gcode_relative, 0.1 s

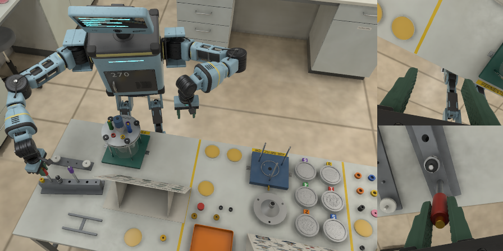R 556 -418 179, 0 0 -100, 99 -16 0, 20. L 388 280 339, 0 0 -100, 1 -100 0, 60. Base. Camera 1319 226 1539, -59 4 -81, 7 100 0

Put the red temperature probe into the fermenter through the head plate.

T1 G91 G1 X0.1 Y-0.4 Z13.1 A0.0 B0.0 C0.0 S0.0
